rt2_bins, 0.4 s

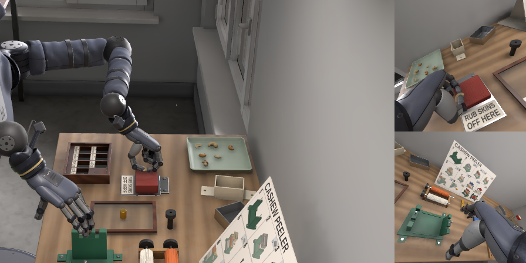R 502 -404 215, 0 0 -100, 100 0 0, 96, tips 15 -12 123, 21 106 124, 4 106 125, -13 107 122, -28 104 102. L 541 89 29, 5 -27 -96, -96 -29 3, 0, tips 18 -35 105, 19 -54 108, 6 -45 63, -10 -43 56, -22 -42 50. Base. Camera 988 -1451 1121, -17 85 -51, 97 23 6

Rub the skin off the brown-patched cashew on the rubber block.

0 128 128 128 128 128 128 0 128 128 128 128 128 128 128 128 128 128 128 128 128 128 128 122 125 128 112 123 128 255 128 128 128 128 128 128 128 128 128 128 128 128 128 128 128 128 128 128
